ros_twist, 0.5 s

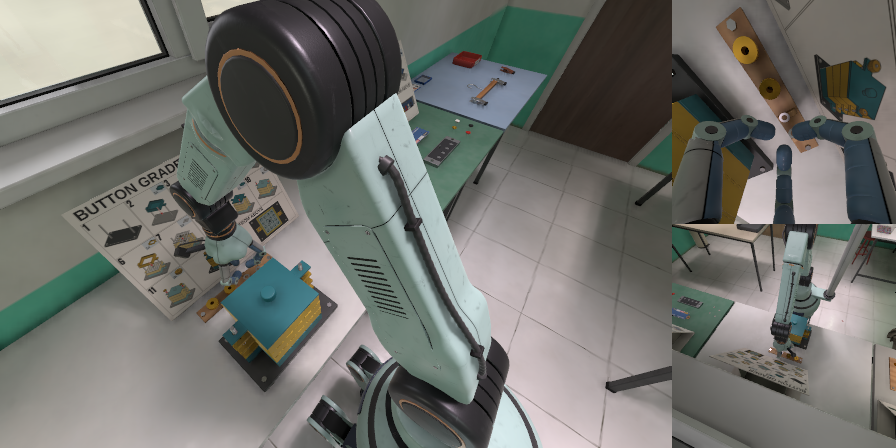R 419 30 58, 0 0 -100, 51 -86 0, 22, tips 0 -19 133, 16 9 132, -16 9 133. Base. Camera 27 150 631, 41 -50 -77, -77 -63 0

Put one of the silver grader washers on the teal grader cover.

twist: {linear: {x: 0.000, y: 0.000, z: -0.030}, angular: {x: 0.00, y: 0.00, z: 0.00}}
gripper: {position: 0.022}
thumb: {thumb_x: 0.000, thumb_y: 0.000, thumb_z: 0.000}
index: {index_x: 0.000, index_y: 0.000, index_z: 0.000}
middle: {middle_x: 0.000, middle_y: 0.000, middle_z: 0.000}
cmd_vel: {linear: {x: 0.000, y: 0.000}, angular: {z: 0.000}}
